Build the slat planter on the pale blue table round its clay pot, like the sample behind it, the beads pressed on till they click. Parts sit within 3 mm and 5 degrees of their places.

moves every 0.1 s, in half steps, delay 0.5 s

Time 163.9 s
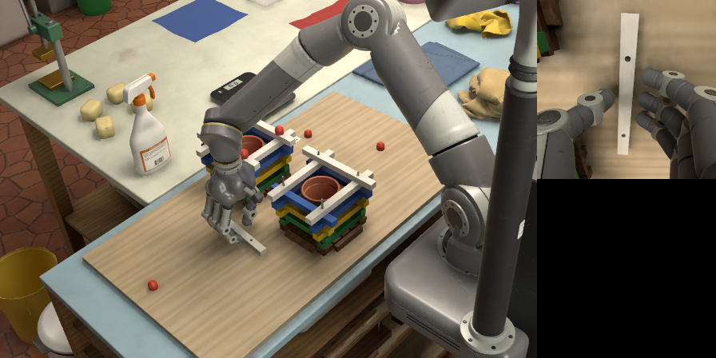C539 R453796573500600500422500437028t500473675i530524678m500524678r470524678e530666565

Rt500501500i500500501m500499500r500499500
Rt500509498i500496499m500496499r500495499
Rt500504500i500495500m500496500r500495500
Rt500503501i500495500m500496501r500496500
Rt500497501r500496500
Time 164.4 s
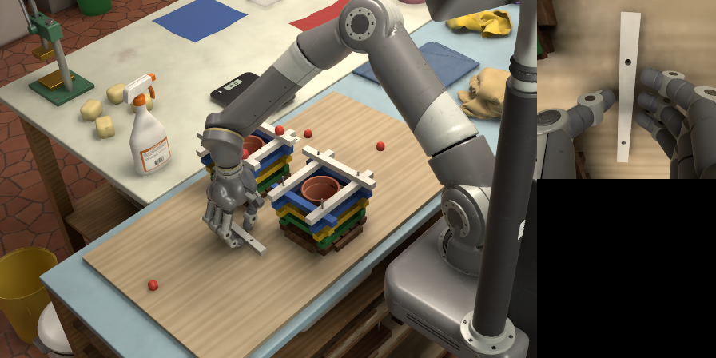C539 R453798573500600500422500437025t500474675i530523678m500523678r470523678e530667566

Rt500501500i500499500m500499500r500499500
Rt500511496i500496498m500495498r500495498
Rt500521492i500491497m500491496r500491497
Rt500524489i500489495m500488495r500488495
Ri500488495
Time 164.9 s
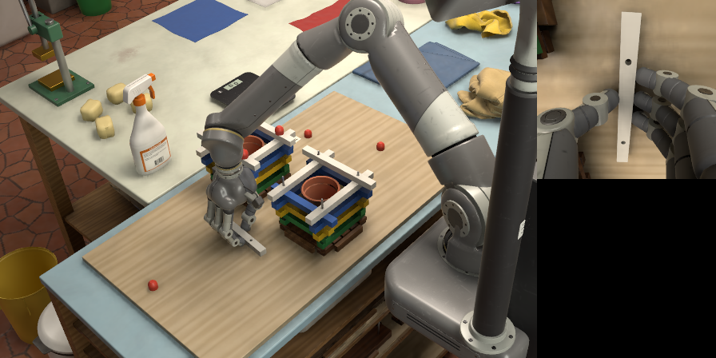C539 R453798573500600500422500437017t500478676i530518678m500518678r470518678e530667566

Ri500487495m500487495r500487495
hold
hold
R500482500
R502460500e518482494
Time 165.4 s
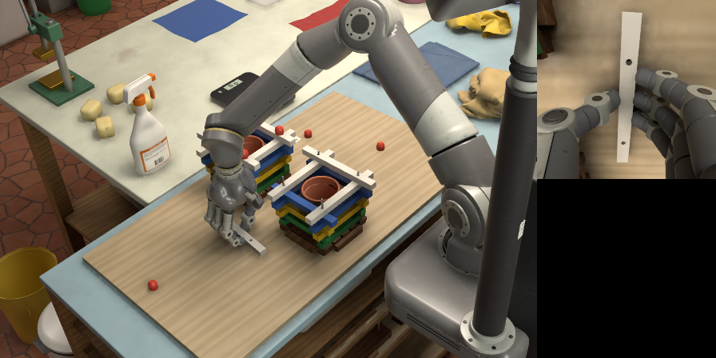C539 R453798573500600500422500437012t500482675i530517677m500517678r470517678e530667566

R506428498500498500500e532466488
R510402496498496502500
R524390492496496502500
R540392488496494502500
R556400482498494502500
R570410476496496502500
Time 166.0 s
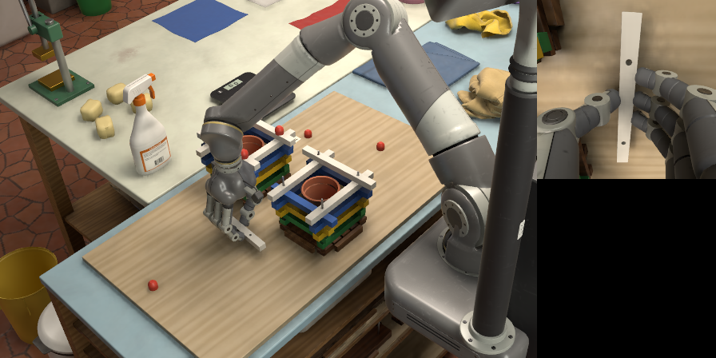C539 R454789573500600500422500437012t500482675i530517677m500517678r470517678e534662564

R580428474496496502500
R588446474496494500500
R588466472496496500500e564458430
R584484472496496500500e548462420
R576500476e522466412
